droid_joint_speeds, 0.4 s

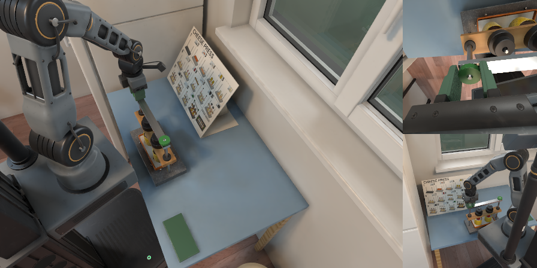R joints -23 9 131 0 39 34, 360 130 253, 0 0 -100, -19 -98 0, 33. Torso joints 572. Base. Camera 44 -526 965, 42 41 -81, 73 -68 3

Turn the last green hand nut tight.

[0.00, 0.00, 0.00, 0.00, 0.00, 1.86, 1.00, 0.000, 0.000, 0.000, 0.000]
